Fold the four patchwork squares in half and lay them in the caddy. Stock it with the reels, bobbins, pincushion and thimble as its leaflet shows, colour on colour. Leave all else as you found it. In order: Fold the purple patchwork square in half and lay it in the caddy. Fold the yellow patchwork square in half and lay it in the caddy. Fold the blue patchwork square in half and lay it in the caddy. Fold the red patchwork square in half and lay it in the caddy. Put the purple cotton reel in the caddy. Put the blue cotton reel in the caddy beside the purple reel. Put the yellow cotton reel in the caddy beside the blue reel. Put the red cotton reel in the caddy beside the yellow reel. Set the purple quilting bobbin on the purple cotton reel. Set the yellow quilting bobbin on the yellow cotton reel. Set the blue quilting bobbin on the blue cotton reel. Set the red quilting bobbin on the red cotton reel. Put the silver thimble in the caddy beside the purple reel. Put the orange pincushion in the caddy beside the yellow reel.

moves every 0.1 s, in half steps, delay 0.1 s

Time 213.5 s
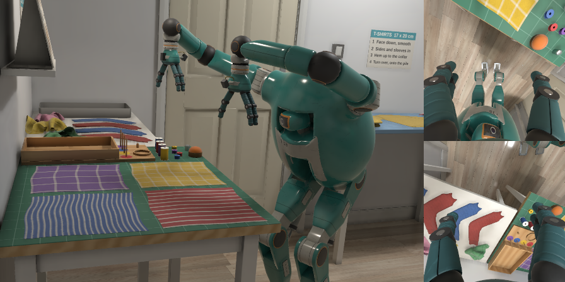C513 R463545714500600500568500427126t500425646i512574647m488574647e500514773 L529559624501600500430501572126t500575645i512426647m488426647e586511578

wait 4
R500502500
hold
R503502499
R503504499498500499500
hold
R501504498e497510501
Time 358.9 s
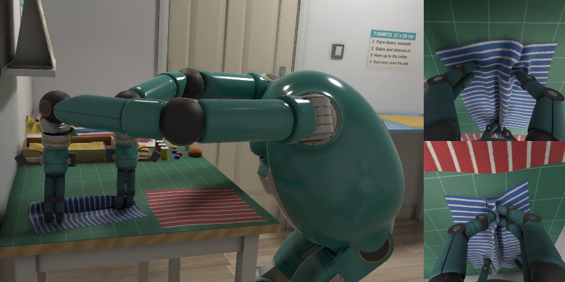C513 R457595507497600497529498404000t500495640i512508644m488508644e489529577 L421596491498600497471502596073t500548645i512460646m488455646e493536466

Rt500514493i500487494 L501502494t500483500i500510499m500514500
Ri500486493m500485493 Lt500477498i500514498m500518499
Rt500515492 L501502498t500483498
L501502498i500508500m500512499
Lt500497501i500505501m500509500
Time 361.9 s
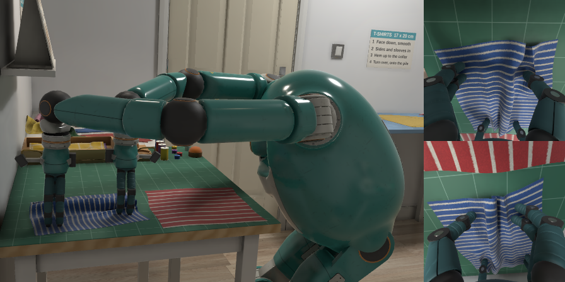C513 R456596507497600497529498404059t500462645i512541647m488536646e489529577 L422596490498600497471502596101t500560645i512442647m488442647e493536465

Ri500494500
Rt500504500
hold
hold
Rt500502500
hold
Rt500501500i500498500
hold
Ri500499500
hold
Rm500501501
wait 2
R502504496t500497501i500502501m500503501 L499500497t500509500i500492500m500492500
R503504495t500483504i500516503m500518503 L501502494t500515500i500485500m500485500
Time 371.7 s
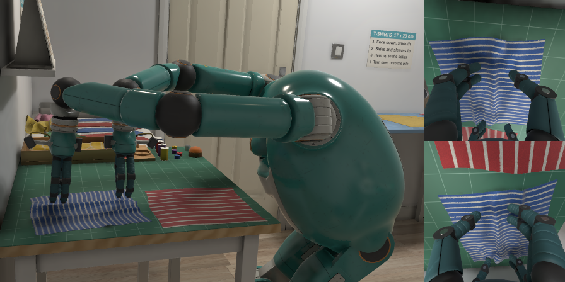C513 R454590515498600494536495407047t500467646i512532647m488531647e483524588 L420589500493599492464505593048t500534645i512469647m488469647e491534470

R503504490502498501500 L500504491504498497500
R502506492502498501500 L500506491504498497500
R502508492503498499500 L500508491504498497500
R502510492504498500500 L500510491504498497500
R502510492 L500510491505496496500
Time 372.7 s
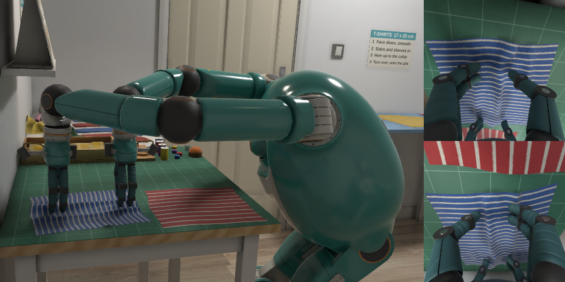C513 R455593512498600498539499408048t500467646i512532647m488531647e486528581 L420593496498600498461501592048t500533645i512469647m488468647e491536469

R500502500
hold
hold
R500502500t500504500i500497500m500497500 L500502500t500496500i500503500m500503500
R500506500t500505499i500496499m500497499 L500506500i500504499
R500508500t500503500i500497500m500497500 L501508498t500497500i500503500
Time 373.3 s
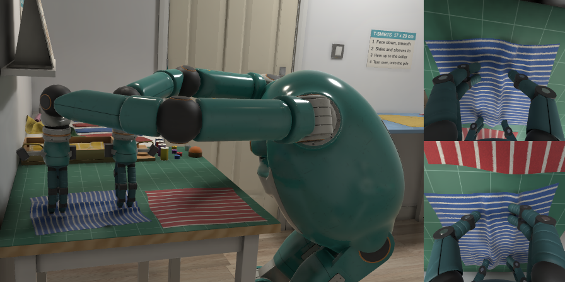C513 R455594512498600498539499408045t500469646i512531647m488530647e486528581 L420594496498600498461501592045t500531645i512470647m488470647e491536469

R500506500t500505499i500496499m500496499 L501508498t500495499i500504499m500504499
R500506500t500499500i500499500m500499500 L501506498t500499500i500500501m500501500
R501508498t500499500 L500508500t500501500i500499500
R500508500 L500508500
R500506500i500501500 L500506500
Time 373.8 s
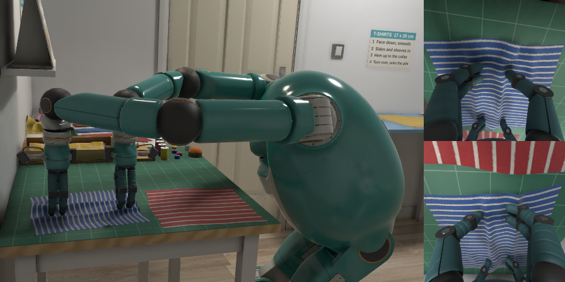C513 R455596512498600498539499408039t500471645i512528646m488527646e486529581 L420595496498600498461501592039t500528645i512472647m488472646e491537469

hold
Lm500499500
Ri500502501
Rt500499501
hold
Lm500499501
Rt500503500i500497500m500497500 Lt500497500i500504500m500503500
Rt500505500i500496500m500496500 Lt500496500m500504500
Lt500496500i500505500
Rt500501500i500495500m500496501 Lt500496500i500504500m500504500
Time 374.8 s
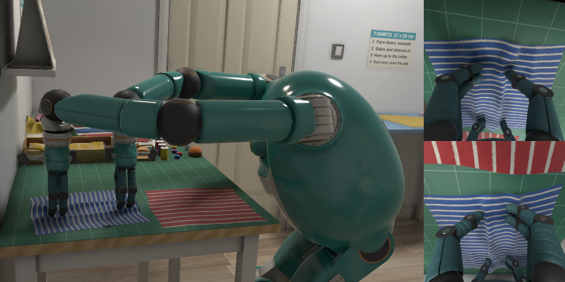C513 R455596512497600498539499408037t500472646i512527647m488525646e486529581 L420596495498600498461501592036t500527645i512474646m488473646e491537469

Ri500495500m500496501 Lt500496500i500504500m500504500
Ri500495500m500496500 Lt500496500i500504500m500505500
Ri500495500m500494500 L499504502t500496500i500504500m500499500
Ri500494500m500494500 Lt500496500i500504500m500499500
Rm500495500 Lt500496500i500504500
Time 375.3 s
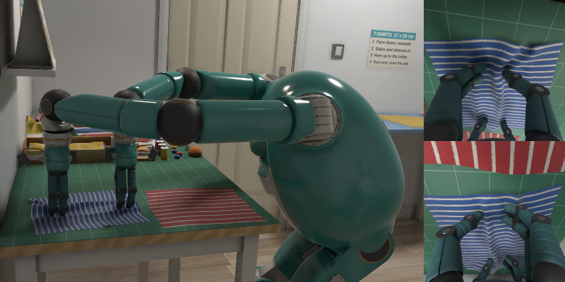C513 R455596511498600498539499408034t500471646i512525647m488519647e486529581 L420596495498600498461502592027t500521645i512480646m488473646e491537469

Ri500499500m500494500 Lt500496500i500504500
Rm500494500 Lt500496500i500504500
Rm500494500 Lt500496500i500504500
Rm500494500 Lt500496500i500504500
Rm500494500 Lt500496500i500504500
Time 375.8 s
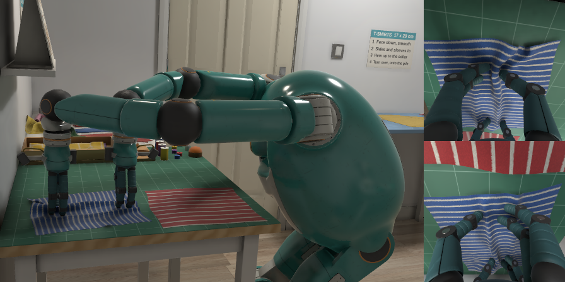C513 R455596511498600498539499408029t500471646i512525647m488511647e486529581 L420596496498600498461501592019t500515645i512486646m488472646e491537469

Rm500494500 Lt500496500i500504500
Rm500494500 Lt500496500i500505500
Rm500493500 Lt500496500i500505500
Rt500510497i500492498m500492496 Lt500496500i500505500
R498508504t500520493i500485495m500485492 Lt500495500i500506499
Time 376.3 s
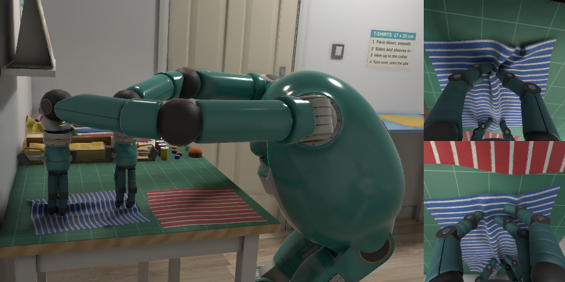C513 R456595511498600498539499408025t500472646i512524647m488505648e486529581 L420596495498600498461501592012t500511645i512489647m488473646e491537469

Rt500527489i500479492m500480488 Lt500495500i500501499
Rt500520492i500482494m500484491 Lt500495500
Rt500515494i500489497m500485493 Lt500495500
Rt500515494i500494499 Lt500496498i500504499m500503500
Rm500484492 Lt500487493i500512496m500512498
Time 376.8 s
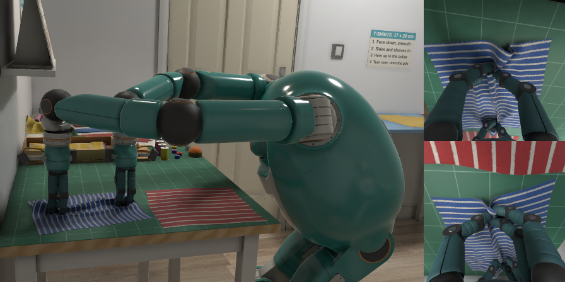C513 R455596512498600498539499408000t500488642i512504641m488497644e486529581 L420596496498600498461501592007t500505646i512490647m488472647e491537469

Rt500516493i500494498 Lt500480487i500519492m500519495
Rt500517492 Lt500478486i500521490m500521494
Ri500494498
Lt500479487i500522490
hold
Ri500494497
hold
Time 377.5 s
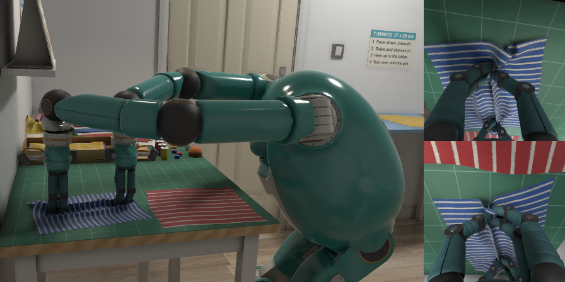C513 R455596512498600498539499408000t500488642i512503642m488498645e486529581 L420596496498600498461501592000t500501644i512490647m488485644e491537469

L498502499
R500502500
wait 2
R500498500 L498496499
R500492500 L498490499
R500482500e503482499 L500482500
R500474500499500502500 L503476499499500502500
R503470499 L503470499
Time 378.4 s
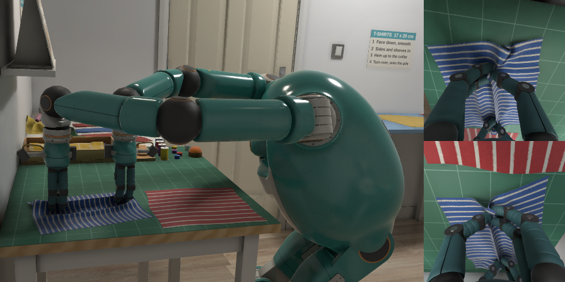C513 R455592512497600498539499408000t500489642i512503642m488498645e486526581 L421592496498600498461501592000t500501644i512490647m488485644e491535469

R503468499499500502500i500494497 L503468499500500504500t500479487
R504468500498500504500 L504466500499500506500
R507468499498500504500 L507466499499500506500i500523489
R512468499500500504500 L509466500498500508500
R512468499499500506500 L510466498497500510500m500509497
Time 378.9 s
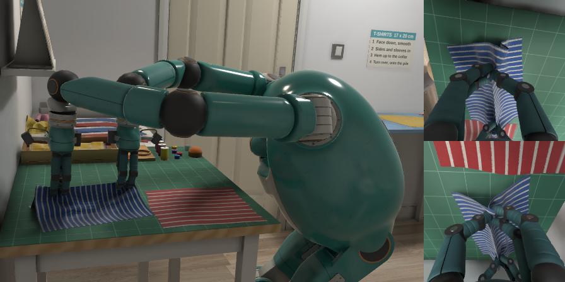C513 R457584511494600497540500408000t500489642i512503642m488498645e486520583 L422583496492600497461500592000t500500644i512490647m488486644e494531465

R513470500499500506500 L512468499497500510500
R516472499499500506500 L513468500497500510500
R516472499499500506500 L513470500497500510500
R516472499499500506500 L513472500497500510500
R516474499499500506500e505472507 L515472501498500508500
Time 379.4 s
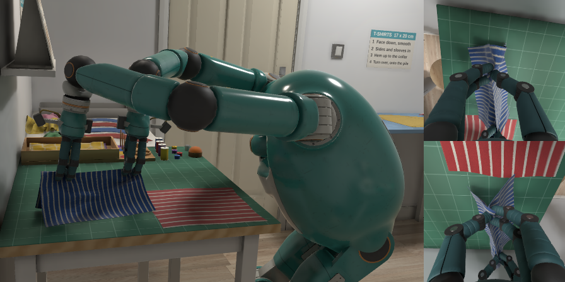C513 R460576511488599496540501408000t500489642i512503642m488498645e486515586 L425575496483598494461499592000t500501644i512490647m488486644e497528460

R518474500499500506500e506470505 L518472500498500508500
R521476502499500506500e505472507 L520472501497500510500
R522476500499500506500 L520474501497500510500e521478482
R524476501499502506500 L522474500497500510500e522480480
R527478500499502506500 L524476501497500510500
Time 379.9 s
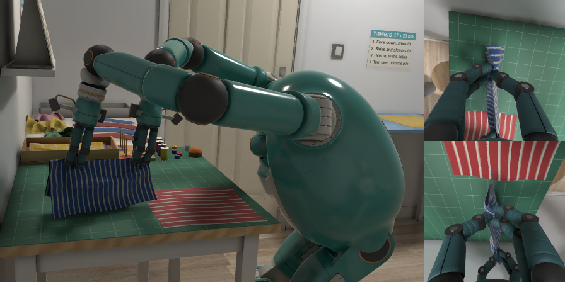C513 R466569511481598495539503408000t500489642i512503642m488498645e488506589 L431567496473596491461498592000t500501644i512490647m488486644e503522454

R525482500499500506500 L522480500498500508500
R521486499500500504500 L520484501499500506500
R515488501498500504500 L515486501499500506500
R511490501 L511490501
R506496501
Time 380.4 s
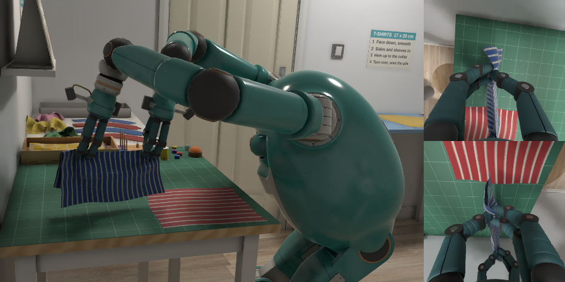C513 R471565511476597493539503408000t500489642i512503642m488498645e489502590 L436563497467594490461497592000t500501644i512490647m488486644e507521451

hold
hold
hold
hold
B500499500
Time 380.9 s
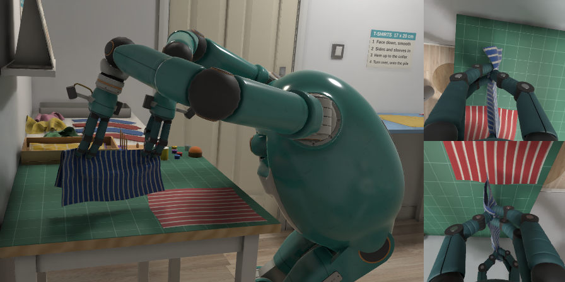C513 R471565511477597493539503408000t500489642i512503642m488498645e489502590 L436562497468594490461497592000t500501644i512490647m488486644e507520450

B501495499
L500500500 B503491499
B505486498
B506482498
B506478497
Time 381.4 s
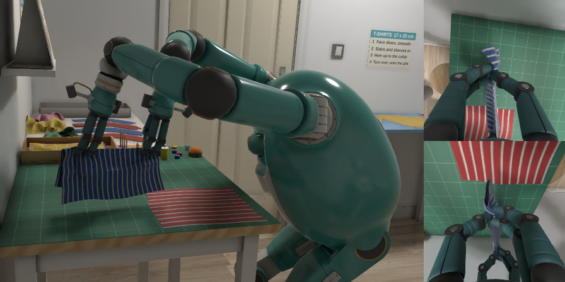C513 R469565518477597493539503408000t500489642i512503642m488498645e487502596 L433562503468594490462497592000t500501644i512490647m488486644e504520456

B507475496
B508472496
B509469496
B510467496
B511466495
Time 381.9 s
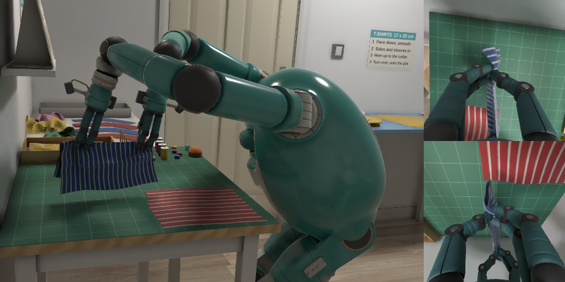C513 R462565535477597494537503407000t500489642i512503642m488498645e482502613 L427562521468594491463497593000t500501644i512490647m488486644e497520473

B511464495
B511463495
B511463495
B511463495
B510464495
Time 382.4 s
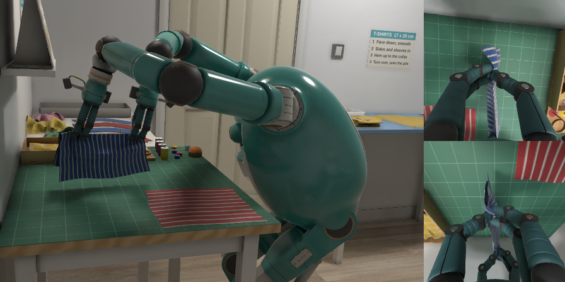C513 R455565555476597494536503407000t500489642i512503642m488498645e477502631 L419562542467594491465497594000t500501644i512490647m488486644e489520491

B510465495
B510467495
B509469496
B508472496
B508475496
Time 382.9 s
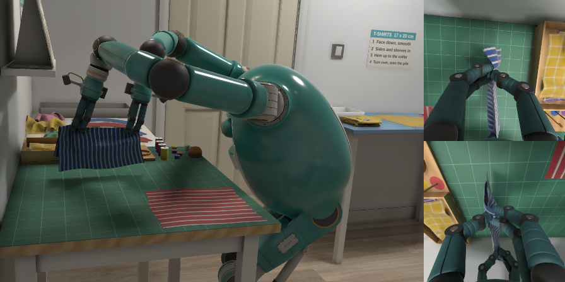C513 R448565577476597495534503406000t500489642i512503642m488498645e470502655 L412562565467594492467497594000t500501644i512490647m488486644e480520514

B507479497
B505483498
B504487498
R503498499 B503490498
B502495499
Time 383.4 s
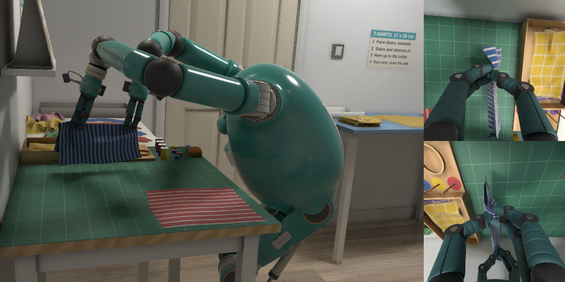C513 R444565587476597495533503406000t500489642i512503642m488498645e468502665 L409562575467594492467497595000t500501644i512490647m488486644e476520524

hold
hold
hold
hold
hold
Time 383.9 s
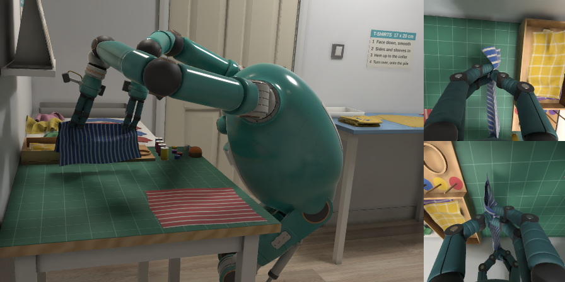C513 R444564588476597495533503406000t500489642i512503642m488498645e468502665 L408562575467594492468497595000t500501644i512490647m488486644e476520524

hold
hold
R500500500 L500500500
hold
hold
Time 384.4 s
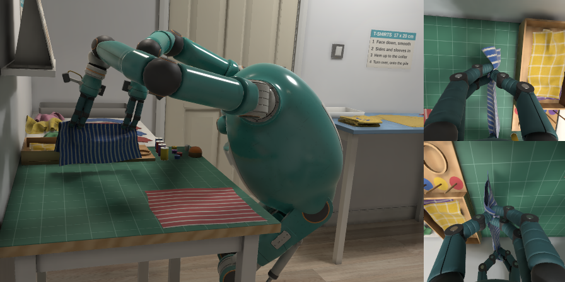C513 R444564588476597495533503406000t500489642i512503642m488498645e468502665 L408562575467594492468497595000t500500644i512490647m488486644e476520524

hold
hold
hold
hold
hold
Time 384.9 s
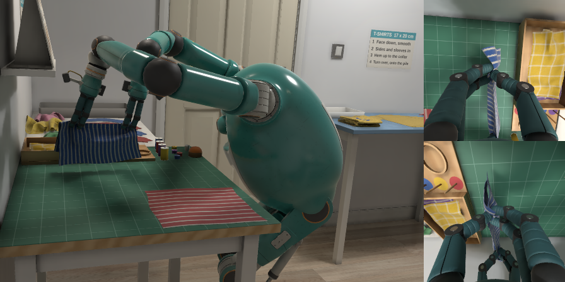C513 R444565588476597495533503406000t500489642i512503642m488498645e468502665 L408562575467594492468497595000t500500644i512490647m488486644e476520524

hold
hold
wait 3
R496500498 L494500499499500502500
R488500496501500503500 L488500498500500504500
R479502496500500504500 L479502496499500506500
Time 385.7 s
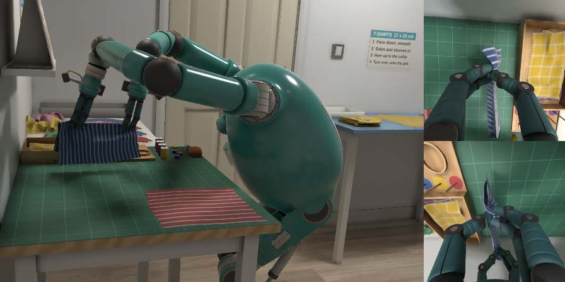C513 R443564587476597495533503406000t500489642i512503642m488498645e468502665 L408562575466594492468497595000t500500644i512490647m488486644e476520524

R475502496500500504500 L472502497500500509500
R471504496501500507500 L467504499500500509500
R468504497501502507500 L464504499500500509500
R471504499502502505500 L467504503500500509500
R474504502502500505500 L470504505500500509500
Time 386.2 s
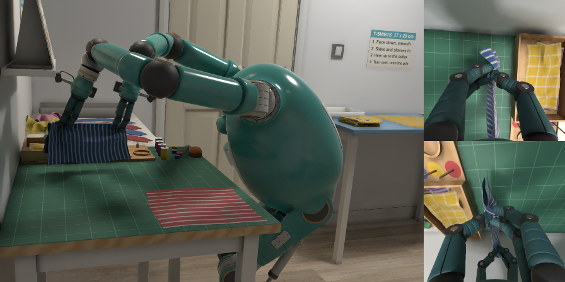C513 R435566586471595496532506405000t500489642i512503642m488498645e468504662 L398563575459591492468494595000t500500644i512490647m488486644e474522526

R478504504 L476506508
R481506506501500503500 L478506511501498503500
R483508511 L479506514503500504500
R485508517502500501500 L482506518
R483508523 L482508522501500503500
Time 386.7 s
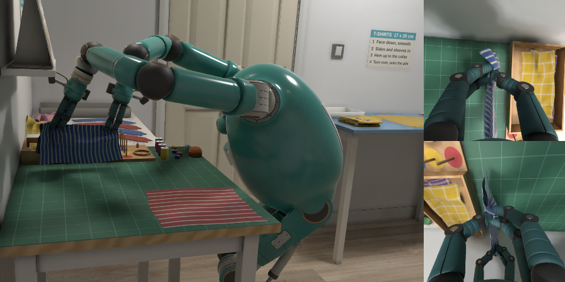C513 R429567589468595497532508406000t500489642i512503642m488498645e467506663 L393565578456589492468492594000t500500644i512490647m488486644e471524530

R483508527502500501500e494494520 L482508527
R482510529 L482510529502500501500
R484510530502500501500 L482510531
R485512533 L482510531502500501500
R485510533 L484510530
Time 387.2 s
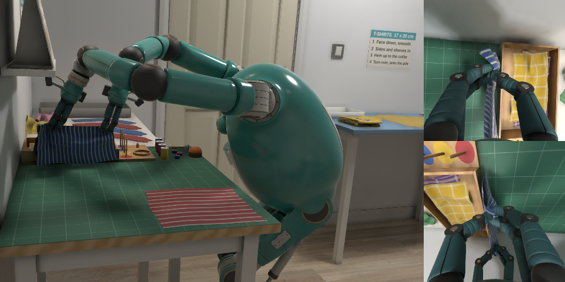C513 R424570596468595498532509406000t500489642i512503642m488498645e464506669 L388567586455589493468491594000t500500644i512490647m488486644e466525537

R488510532503500499500 L486512531502500501500
R489510530 L486512531
R489512530502502501500 L488512528502500501500
R491512531504502502500 L488510528503500504500
R491512529 L490512528
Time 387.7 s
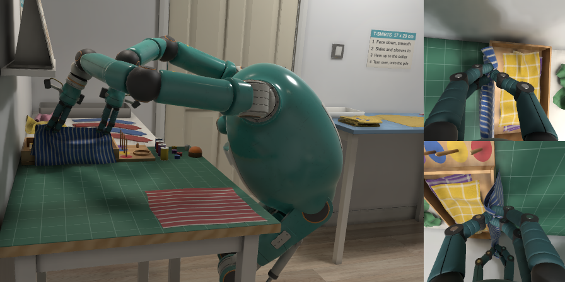C513 R421573605467594500532511406000t500489642i512503642m488498645e462507675 L384570594454589495468489594000t500500644i512490647m488486644e462527543

R491510529502500501500 L490512528502500501500
R491512529504500502500e497498519 L488512528503500499500
R491512529e498496517 L488512528504500502500
R492510528503500499500i500494497e497498514 L490512528
R491510529503500499500 L491514527502500501500
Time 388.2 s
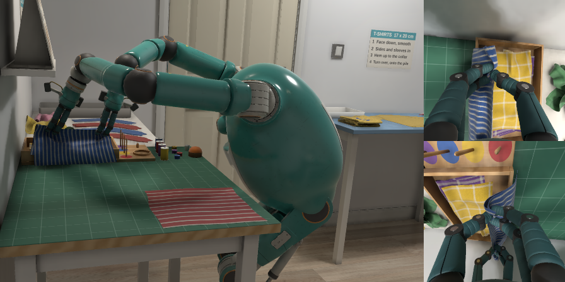C513 R418576612466594502532514406000t500489642i512503642m488498645e461507681 L381574602453588497468486594000t500500644i512490647m488486644e459530550

R491512529502500501500 L490514528504500502500
R491514529504500502500 L490514528
R491514529 L491514527502500501500
R492514528 L491514527504500502500
R491514527503500499500 L491516527504500502500
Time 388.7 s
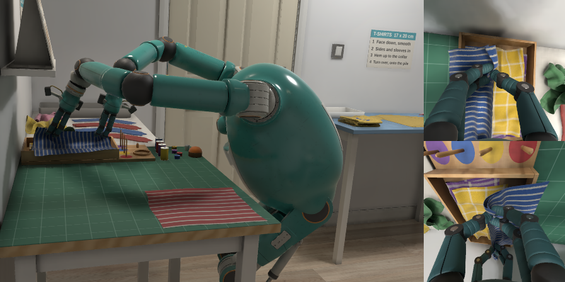C513 R415580620466594504532516407000t500489642i512503642m488498645e460508686 L378578610452588499468484593000t500500644i512490647m488486644e457532556

R491512527 L491518527
R492512528503502499500 L491518527504500500500
R491514529501502498500 L491518527
R490514528 L491516527502500501500
R491514527501500498500 L491518527
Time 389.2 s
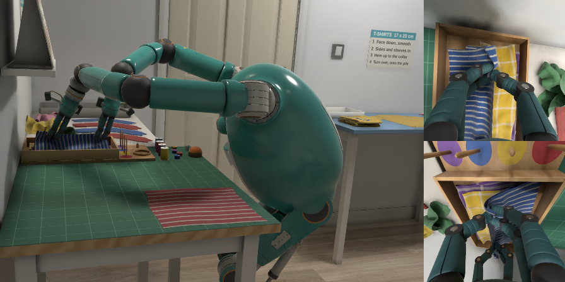C513 R412583627467594506532517407000t500489642i512503642m488498645e459510692 L376582617452588501468481593000t500500644i512490647m488486644e455535562

R492514528e501498516 L491518527502500501500
R492514528501500498500e501498516 L492516525
R494510524e500502518 L491514522502500501500
R493510521e498508517 L492512520
R496508516e499504511 L494510515
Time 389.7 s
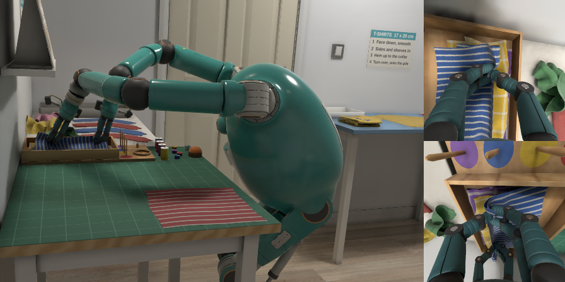C513 R410587634468594506532517407000t500489642i512503642m488498645e458511696 L373587624452587503468480593000t500500644i512490647m488486644e454537569

R497504510501502498500e500502504 L497506510
L498504504
R500500500500500500500
hold
hold
R500496500 L498496499
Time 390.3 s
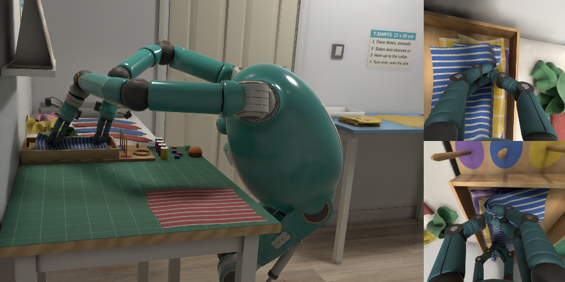C513 R410588635469595507532517407000t500489642i512503642m488498645e458512697 L373587626451587503468480593000t500500644i512490647m488486644e454538571

R500492500 L498492499
R501486498497500501500 L499486497497500501500
R501482498496500503500 L499482497
R501478498496500503500 L498476499496500500500
R501476498496500503500 L498472499496500500500
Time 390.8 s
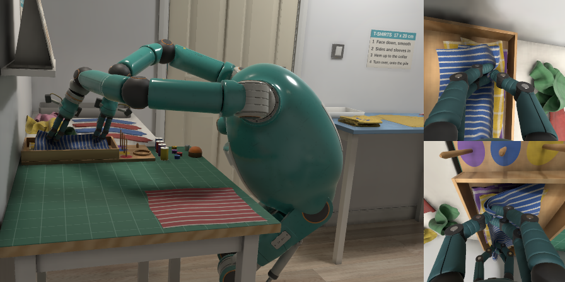C513 R410584635467594505532516406000t500489642i512503642m488498645e459510698 L373583625451587501468481593000t500500644i512490647m488486644e454535572

R500474500495500502500 L498474499493500501500
R499474502495500502500 L497474501493500501500
R499474502495500502500 L496474503493500501500
R498474504495498502500 L496474503493498501500
R497474505494498503500 L495474504492498503500
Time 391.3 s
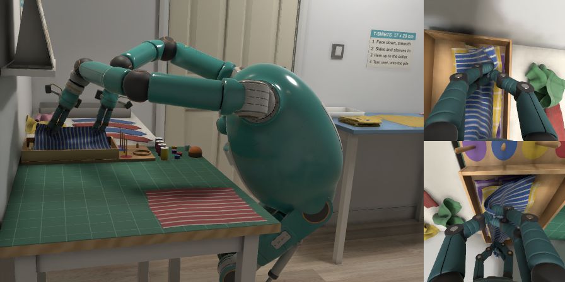C513 R409576635466594500532512406000t500489642i512503642m488498645e460507702 L372576625451587495468487594000t500500644i512490647m488486644e454531576

R499474506494500503500 L496474507492500503500
R498474508492500503500 L496474507492500503500
R498474508492500503500e510484523 L496474507490500502500
R498474508492500503500 L495476509490500502500
R500474509492500503500t500517492 L494476511490500502500
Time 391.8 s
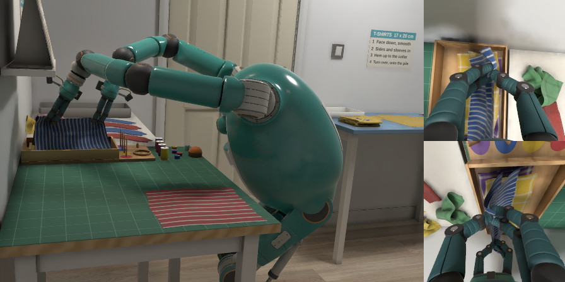C513 R408569637463593493532506405000t500489642i512503642m488498645e462504708 L371568627450586488468494595000t500500644i512490647m488486644e455526583

R499476511490500502500m500483490 L495480509491500500500
R496476512489500503500 L494478511492500503500
R498478512492500503500t500517491i500493497 L494480511492500503500
R499482511493500501500 L495482509493500501500
R498486508493500501500 L497488505494500499500
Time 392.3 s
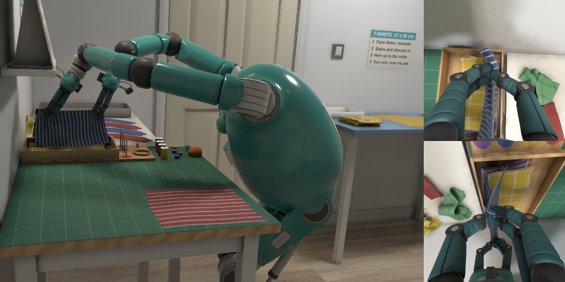C513 R407563640461591485532499405000t500490643i512503642m488499646e464503715 L371563630449584482468501595000t500500644i512490647m488486644e457523593

R500492504 L498492504496500500500
R501496503497500501500 L498496504
hold
hold
hold
